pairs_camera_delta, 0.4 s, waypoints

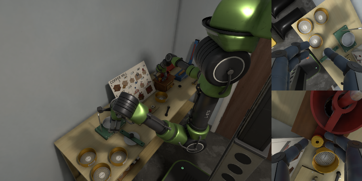R 217 -106 1477, 2 68 74, 99 9 -11, 34, tips 0 -26 146, 12 25 147, -12 25 147. L -110 162 775, -29 71 64, -15 -69 71, 30, tips 0 24 146, 12 -23 147, -12 -23 147. Base. Camera 1765, -1 -78 -62

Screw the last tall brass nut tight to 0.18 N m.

R: position x=+0 y=+0 z=+0 rotation rx=-0.1 ry=+0.4 rz=+0.6 grip=-31 thumb thumb_x=+0 thumb_y=+10 thumb_z=-1 index index_x=+0 index_y=-9 index_z=-1 middle middle_x=+0 middle_y=-9 middle_z=-1 | L: position x=+1 y=+0 z=+0 rotation rx=+0.1 ry=+0.0 rz=+0.0 grip=+1 thumb thumb_x=+0 thumb_y=+0 thumb_z=+0 index index_x=+0 index_y=+0 index_z=+0 middle middle_x=+0 middle_y=+0 middle_z=+0 | base forward=+0 left=+0 turn_left=+0.0
